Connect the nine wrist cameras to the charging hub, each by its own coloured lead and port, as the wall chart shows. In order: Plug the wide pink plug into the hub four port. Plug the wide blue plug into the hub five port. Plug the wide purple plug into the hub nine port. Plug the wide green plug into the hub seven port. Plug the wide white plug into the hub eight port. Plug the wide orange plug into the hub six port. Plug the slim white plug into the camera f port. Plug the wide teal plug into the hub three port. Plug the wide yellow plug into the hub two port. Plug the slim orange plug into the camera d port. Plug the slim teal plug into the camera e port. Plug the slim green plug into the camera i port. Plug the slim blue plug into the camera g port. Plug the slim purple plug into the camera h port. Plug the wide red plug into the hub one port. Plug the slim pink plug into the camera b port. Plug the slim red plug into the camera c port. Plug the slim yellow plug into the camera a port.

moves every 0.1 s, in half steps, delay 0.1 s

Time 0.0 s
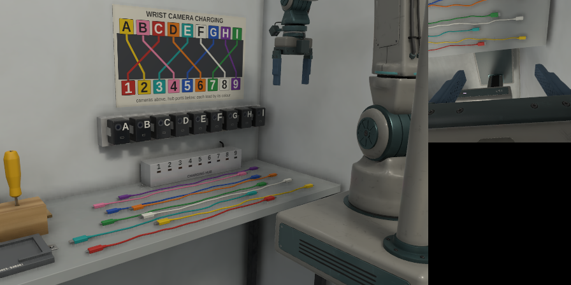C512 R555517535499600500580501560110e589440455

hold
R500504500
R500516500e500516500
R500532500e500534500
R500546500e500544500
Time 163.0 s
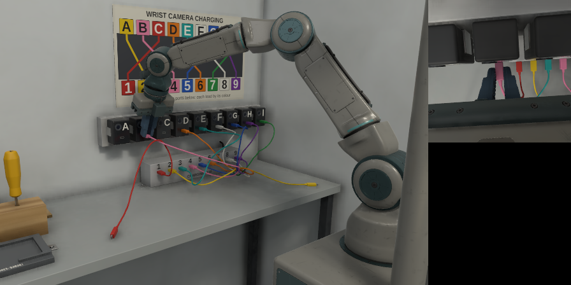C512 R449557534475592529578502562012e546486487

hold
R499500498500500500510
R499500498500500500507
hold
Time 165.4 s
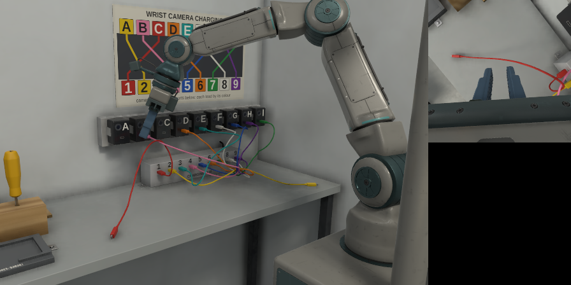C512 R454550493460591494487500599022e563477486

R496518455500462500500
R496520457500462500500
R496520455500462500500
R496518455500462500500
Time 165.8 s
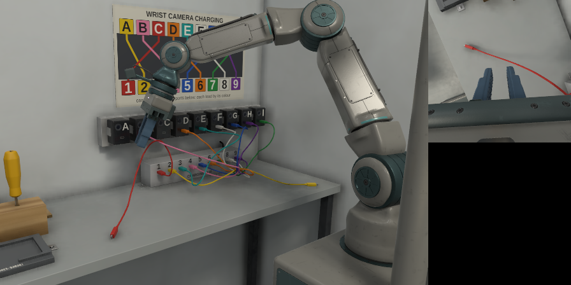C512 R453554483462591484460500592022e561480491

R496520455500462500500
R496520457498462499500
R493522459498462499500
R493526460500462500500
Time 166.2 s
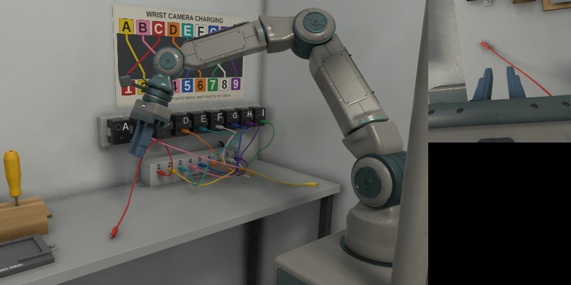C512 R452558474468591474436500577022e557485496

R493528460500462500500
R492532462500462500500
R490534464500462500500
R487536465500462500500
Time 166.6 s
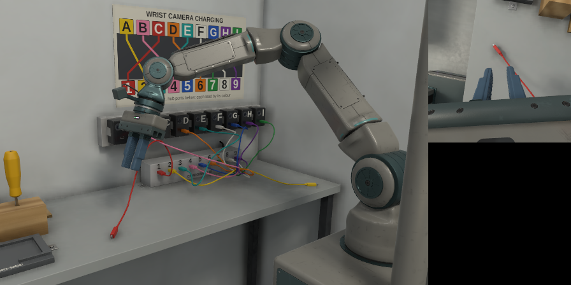C512 R450565466477591466417500557022e549492500

R487536467498462499500e455550520
R488538470498462499500e455550518
R488538470500462500500e456548510
R487536467500462500500
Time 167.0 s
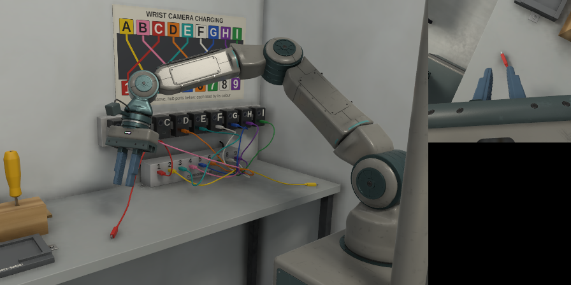C512 R447572459487591460405500532022e539503503

R487542473500466500500
R488548482500470500500
R491552493500476500500
R492552500499482502500
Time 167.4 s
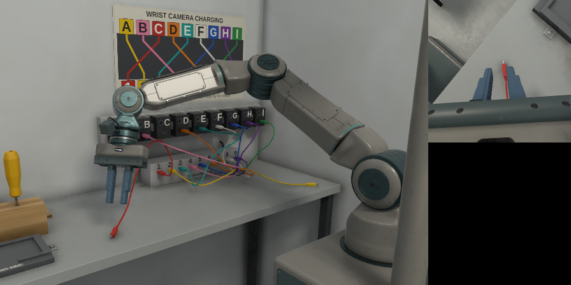C512 R445582455496591458400500509022e531512503

R495546505500486500500
R496534505500490500500
R497520503500494500500
hold
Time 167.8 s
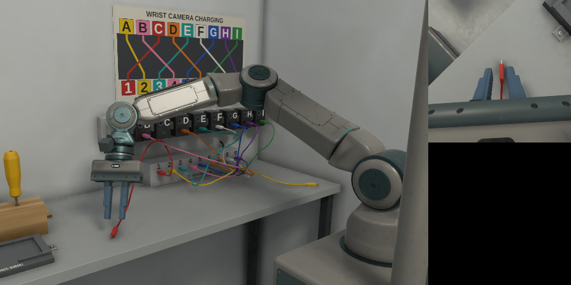C512 R444590456499591458400500501022e527518504

hold
hold
hold
R498512501500506500492
R496522501498508499500
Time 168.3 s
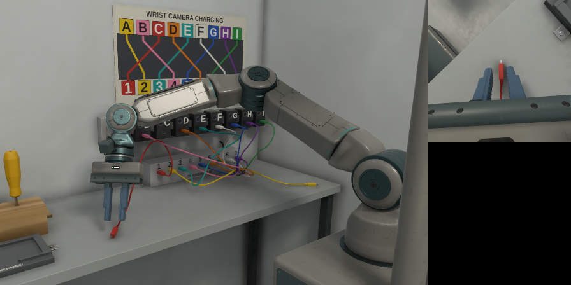C512 R444591456498591458400500503014e527518504

R498526501498508499500
R498524501
R499520502
R500516500
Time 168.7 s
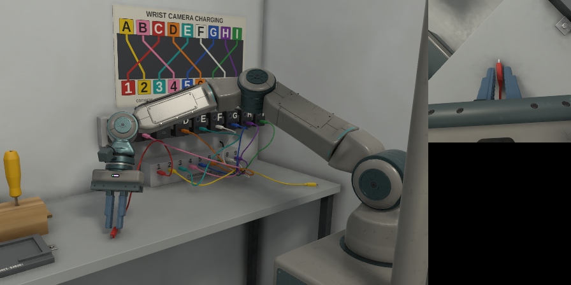C512 R443596456497590457400500506014e527520505

R500508500
hold
R500500500
R500500500500500500486
hold
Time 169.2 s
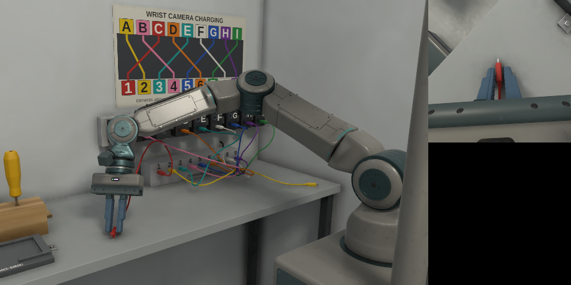C512 R443597456497590457400500506014e526520505

hold
hold
R501498498500502500500
R502490499500506500500
R506482500500512500500
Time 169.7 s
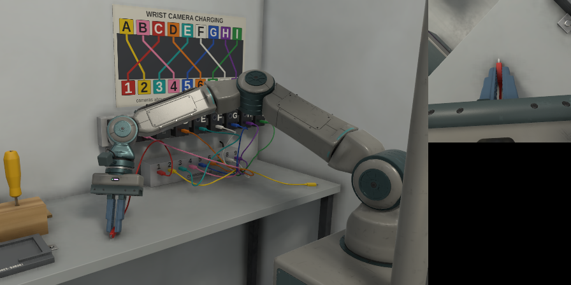C512 R443597456497590457400500507008e527520505

R524478509500520500500
R545480523500528500500
R571486537499528502500
R585494545500526500500e590448536
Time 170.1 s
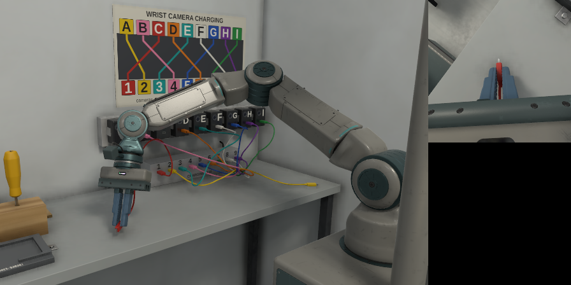C512 R450593459490591459403500523008e538510508

R590498549500526500500
R590500550498528499500
R590500549499528498500
R590500549501526498500
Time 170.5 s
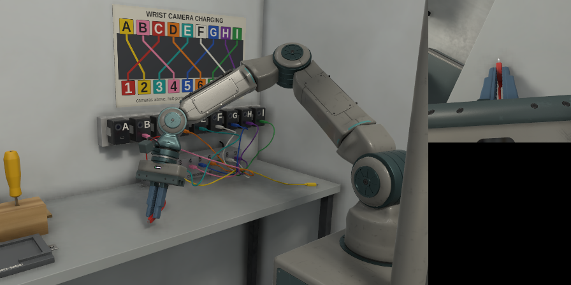C512 R468592469481590461409499542008e558499513

R588502548500526500500
R590504549500526500500
R588504548499526498500
R582504546501524498500
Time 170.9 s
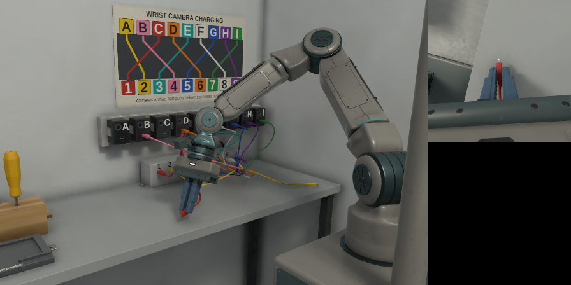C512 R487593480474590466419499559008e577491512

R565510535500522500500
R543516523500518500500
R520518512500514500500
R505516504500510500500
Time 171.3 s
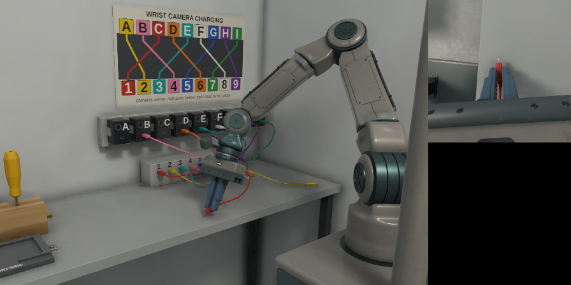C512 R499595486470590470429500571008e586487510

R500510500
hold
R499500502
hold
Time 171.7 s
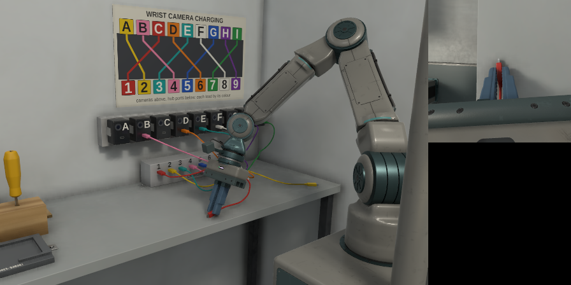C512 R499597487469590471431500573008e585487509

R500500500500500500510
R500500500500500500507
hold
hold
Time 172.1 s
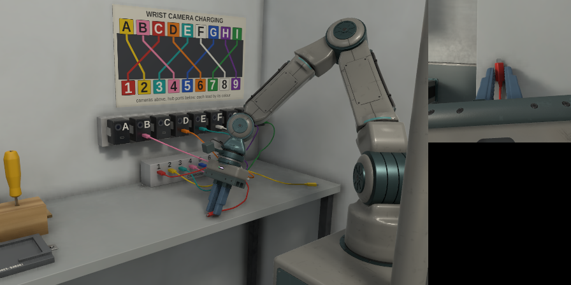C512 R499597487469590471431500573015e585487509

R500498500
R500486500
R500472500500500500507
R504456499
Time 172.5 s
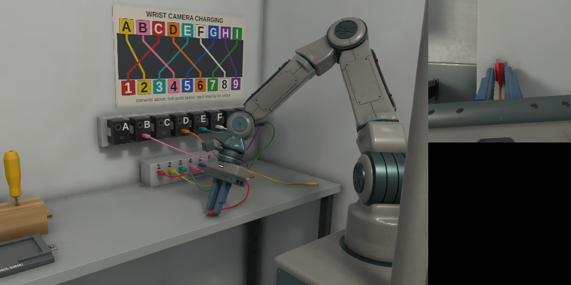C512 R499594487469590471431500573022e587486508

R505448495
R508470494
R507500496
R504516499
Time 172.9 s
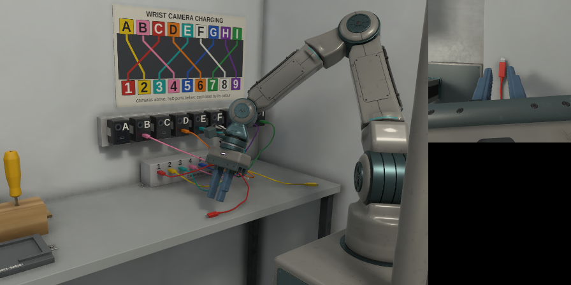C512 R500588486469590471431500573022e591484505

R502518501
hold
hold
hold
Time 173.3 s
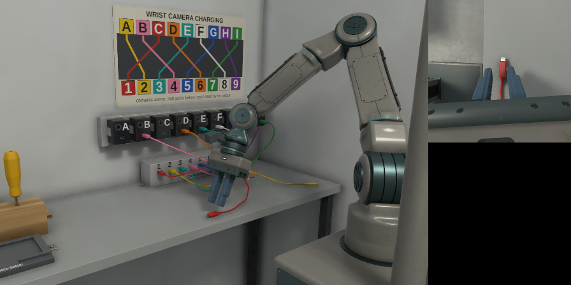C512 R501590486469590471431500573022e590485506

hold
hold
hold
hold
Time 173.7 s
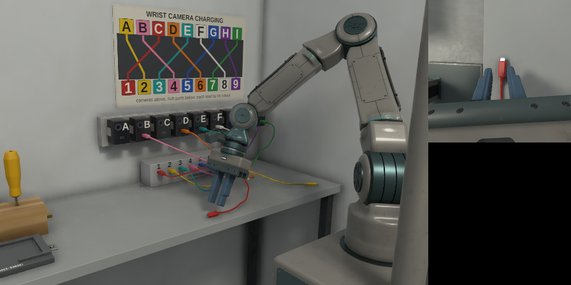C512 R501590486469590471431500573022e590485506

hold
hold
hold
hold
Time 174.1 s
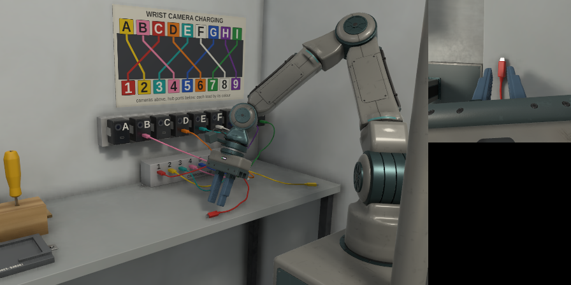C512 R501590486469590471431500573022e590485506

hold
hold
hold
hold
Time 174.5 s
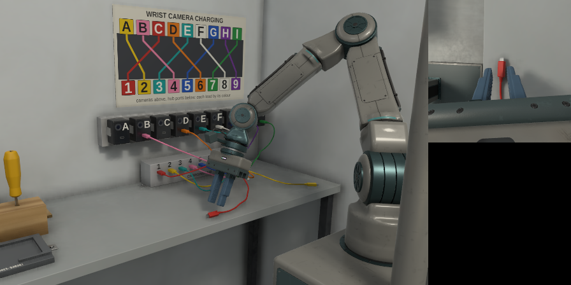C512 R501590486469590471431500573022e590485506

hold
hold
hold
hold
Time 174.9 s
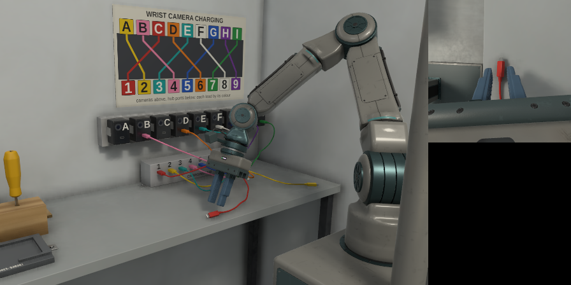C512 R501590486469590471431500573022e590485506

hold
hold
hold
hold
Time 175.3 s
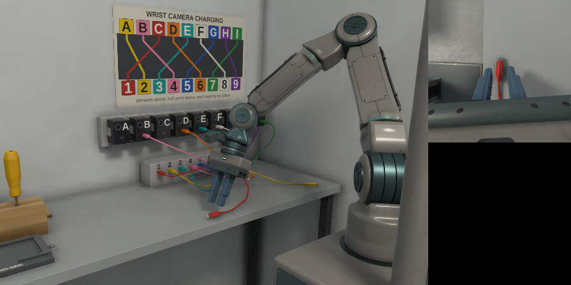C512 R501590486469590471431500573022e590485506

hold
hold
hold
hold
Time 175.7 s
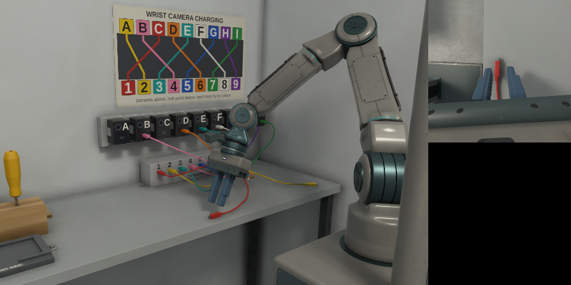C512 R501590486469590471431500573022e590485506

R499504498497504495492
R499508498494510492500
R499512496490514491500
R502516494488514490500
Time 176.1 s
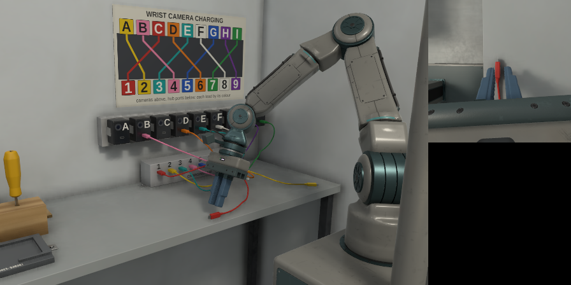C512 R500592485471590469436506577014e588485507

R501518496490510491500
R499520498495506495500
R501520498
R500518500500502500500
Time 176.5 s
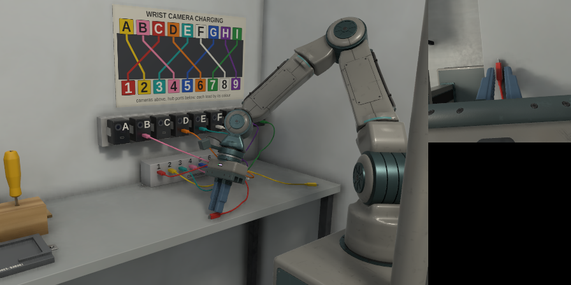C512 R500596485473590466440512579014e585487509

R500510500
hold
hold
R500500500500500500486
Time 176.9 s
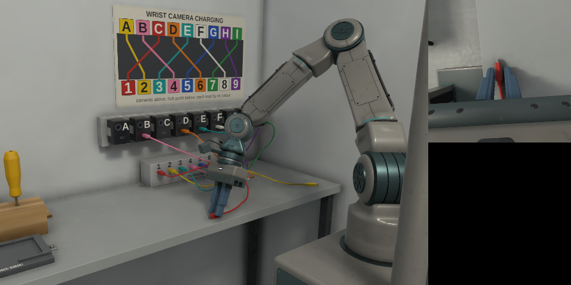C512 R500597485473590466441512580014e584488510

hold
hold
hold
R500498500500498500500
R501488498500494500500
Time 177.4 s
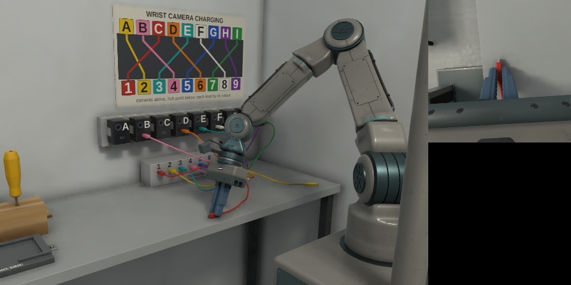C512 R500597485473590466440512579008e584488510

R497478495500488500500
R473476480500486500500
R444482463500486500500
R422492451500488500500
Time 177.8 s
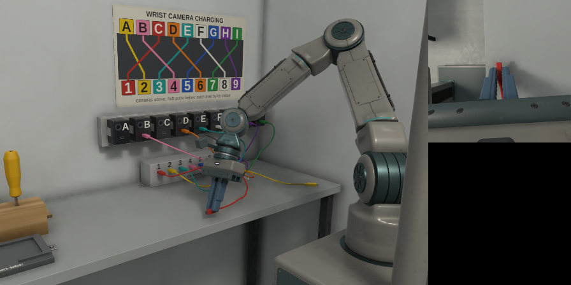C512 R495593481476590464433512574008e580488510

R415496447500490500500
R411496446499490502500
R411498448499492502500e416528495
R413500448500492500500
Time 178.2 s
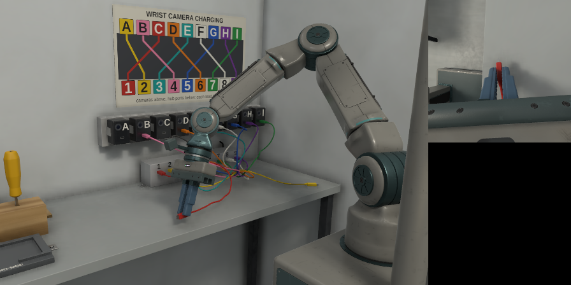C512 R477592469479590462428513568008e562493509

R413502448500492500500
R415502447501492502500
R420504452501492502500
R440508464499494502500
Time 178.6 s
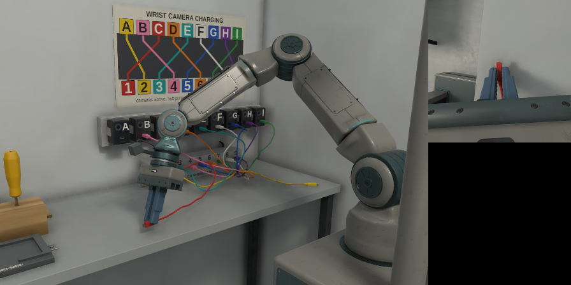C512 R459593458482590461424512564008e545499504

R458512473499494502500
R479516488
R493518494500496500500
R500512500
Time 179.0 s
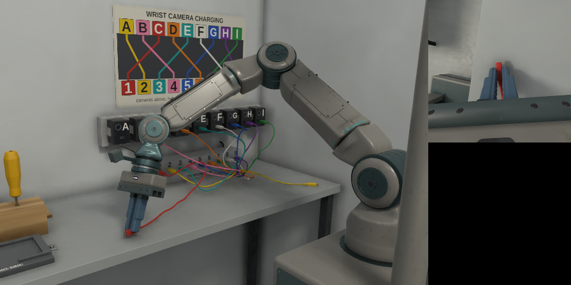C512 R453597455483590460422512561008e538504503

hold
R500500500
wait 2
R505500505503500503500
R509500511506500508500
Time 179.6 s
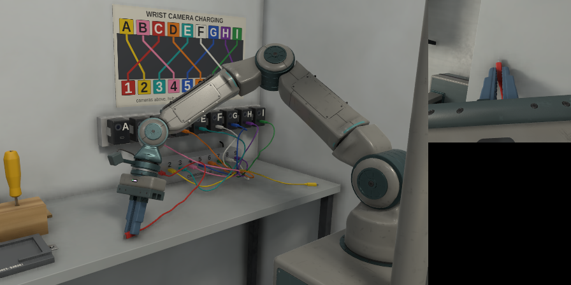C512 R453597455483590460422512561008e538504503

R512500516507500510500
R513500518507500510500
R510500515508500509500
R506498508506500508516
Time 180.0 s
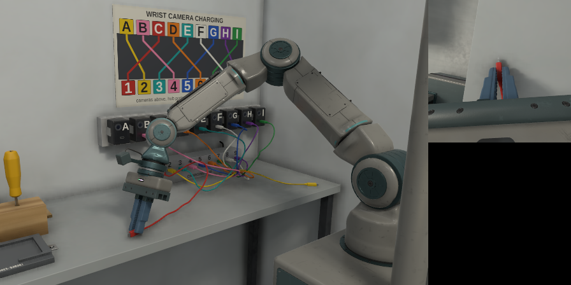C512 R456597458476591465421503561008e542499502

hold
hold
hold
R499498502
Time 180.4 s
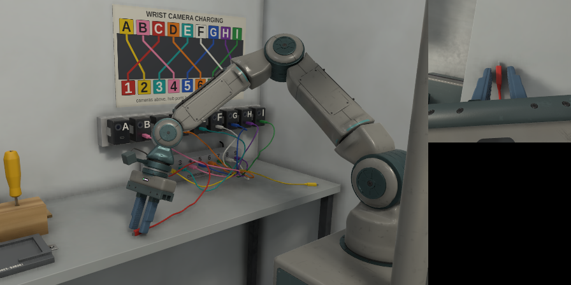C512 R456597459474591467421500561024e543498502

R497494503
R494490507
R489492509
R487494511500500500497
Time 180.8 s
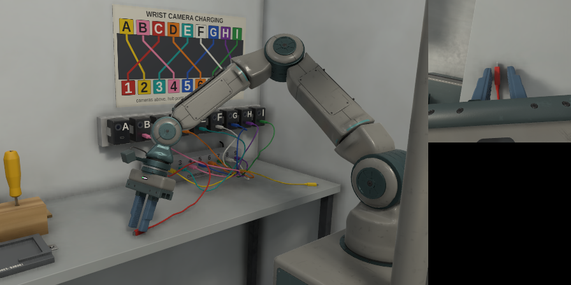C512 R455596460474591467421500561024e543499502

R491486504500496500500
R497474497500492500500
R504472495500492500500
R504478495
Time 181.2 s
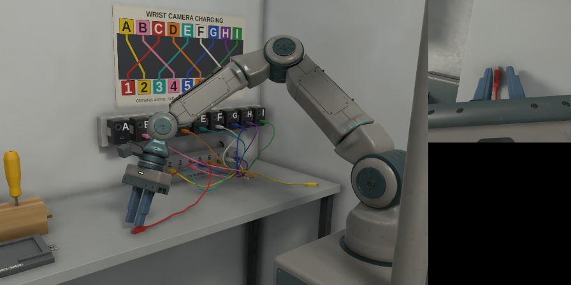C512 R454592460475591466419500558021e544498503

R501488496500498500500
hold
R500500500
hold
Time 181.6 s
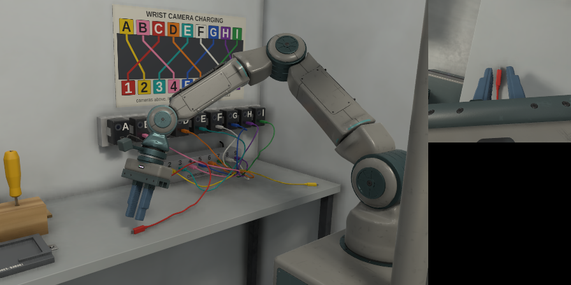C512 R454590460476591465418500557021e544498503

R502500501500500500493
R503504503500506500500
R506510508500514500500
R512514510500520500500
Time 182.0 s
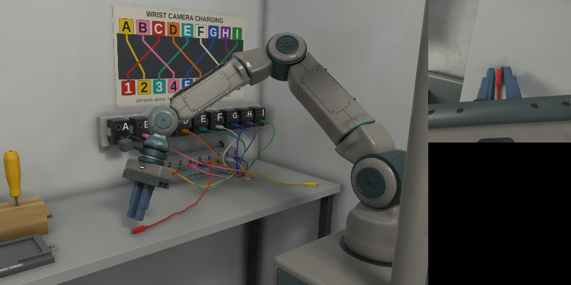C512 R455591460474591467421500561014e545497502

R513516512500520500500
R510520509500516500500
R505524505
R502524501500504500500
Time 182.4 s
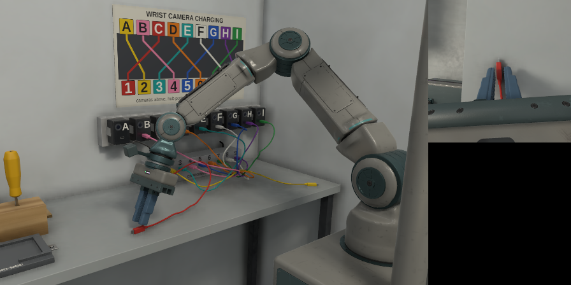C512 R457595462471591469428500569014e546495500

R500520500
R500512500500500500500
hold
hold
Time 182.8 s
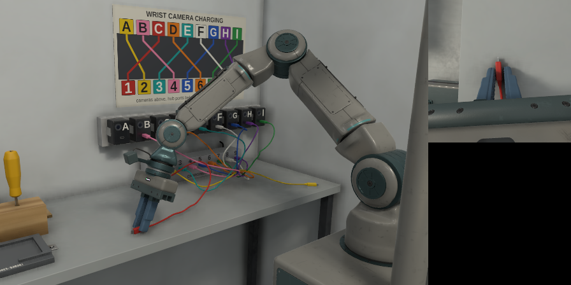C512 R456598462471591470428500570014e545496501

R500498500500500500486
hold
R500500500
hold
R500496500
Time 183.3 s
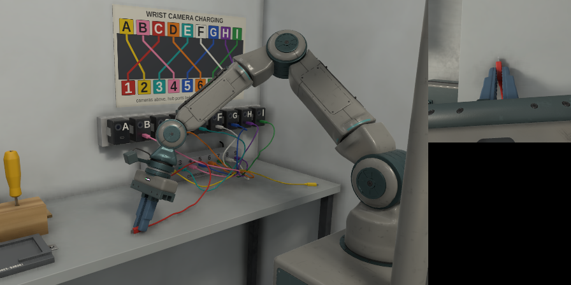C512 R456598462471591470428500570008e545496501

R497480497
R489462495498500499500
R469448485497498497500
R448444477495494495500
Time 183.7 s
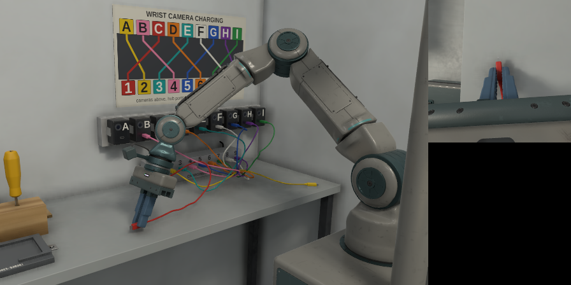C512 R455593461471591469428501570008e545495500

R436444469494494492500
R435444467492494491500e449534488
R435444467492494491500e446536485
R434444469493494494500
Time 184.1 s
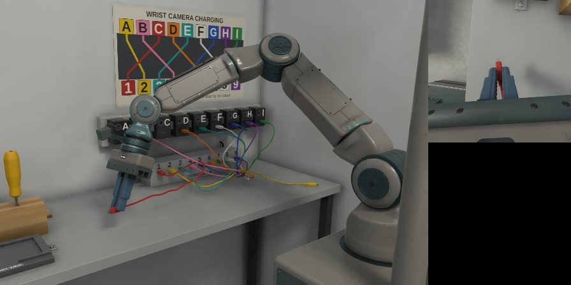C512 R442581455478590463426509566008e535501497

R432444468493494494500
R437450472492496491500
R451476482491496489500
R471508494487496486500
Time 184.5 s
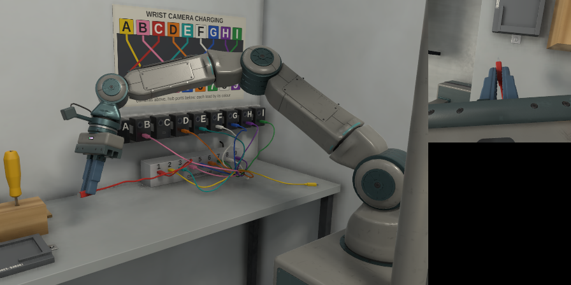C512 R428570449485589458424517562008e522510490

R497544512486498484500
R514570523485500481500
R523580527485502481500
R524580526485500481500
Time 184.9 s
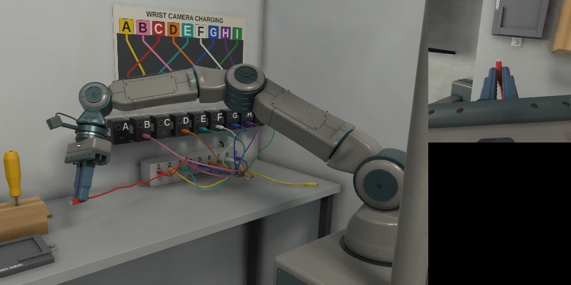C512 R428580452497586448426533559008e517521493

R519566520490500485500
R513550514493500490500
R507534506
R503526503
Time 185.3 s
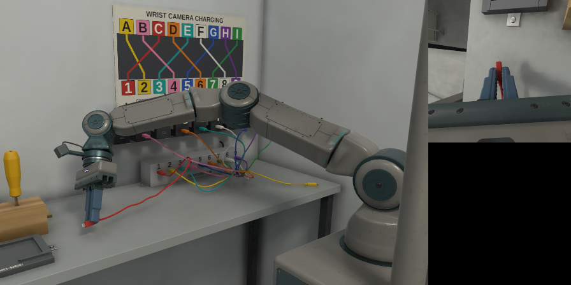C512 R432593455505581442430544556008e515529496

R500514500
hold
R500500500
hold
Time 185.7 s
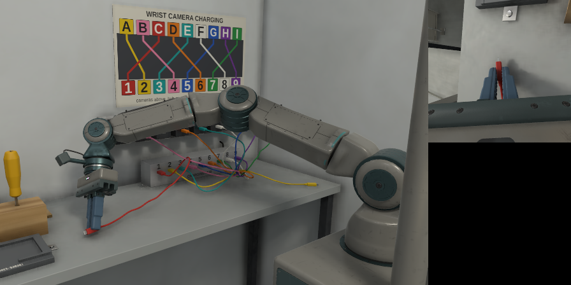C512 R432596456505581442430544556008e515530496

R502500501500500500510
R500500500500500500509
hold
hold
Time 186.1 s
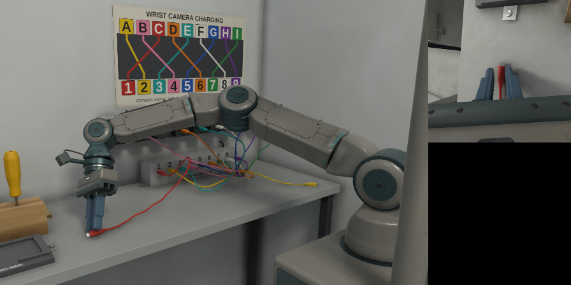C512 R432596456505581442430544556017e515530496

R501498502500500500505
R500488508
R500478515501500502500
R500478515506500508500
